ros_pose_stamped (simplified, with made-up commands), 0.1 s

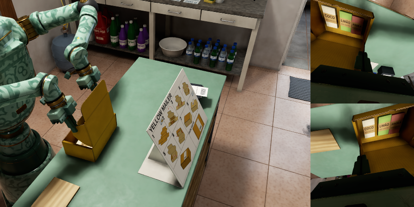R 521 -68 175, 36 4 -93, -13 99 0, 2. L 499 138 180, 36 4 -93, -11 99 0, 2. Base. Camera 1102 -639 950, -30 70 -65, 92 40 1
right_pose: {position: {x: 0.5205, y: -0.0684, z: 0.1754}, orientation: {x: -0.062, y: 0.981, z: 0.011, w: 0.182}}
right_gripper: {position: 0.0024}
left_pose: {position: {x: 0.4993, y: 0.1376, z: 0.1804}, orientation: {x: -0.054, y: 0.981, z: 0.009, w: 0.184}}
left_gripper: {position: 0.0023}
base: {forward: 0.0000, left: 0.0000, turn_left: 0.000}

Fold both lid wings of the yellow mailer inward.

right_pose: {position: {x: 0.5181, y: -0.0640, z: 0.1738}, orientation: {x: -0.008, y: 0.981, z: 0.008, w: 0.192}}
right_gripper: {position: 0.0030}
left_pose: {position: {x: 0.4985, y: 0.1325, z: 0.1799}, orientation: {x: -0.107, y: 0.975, z: 0.011, w: 0.194}}
left_gripper: {position: 0.0030}
base: {forward: -0.0001, left: 0.0000, turn_left: 0.000}
